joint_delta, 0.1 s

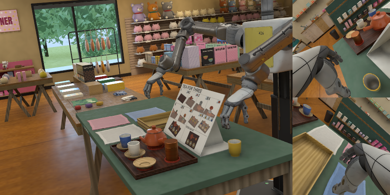R joints 84 93 -126 115 21 -23 91, 571 -467 166, 0 0 -100, 100 1 0, 77, tips 11 4 134, 25 97 136, 7 97 136, -11 98 132. L joints 95 82 -118 115 -131 36 -103, 554 346 173, 0 0 -100, -100 3 0, 83, tips 11 -2 134, 25 -100 136, 6 -101 135, -12 -102 132. Torso joints 790. Base. Camera 1318 1382 593, -34 -92 -21, -92 37 -11

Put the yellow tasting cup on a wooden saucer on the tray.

R500498500498502501499501t500500500i500500500m500500500r500499500 L494496504501493503507501t500500500i500500500m500500500r500500500
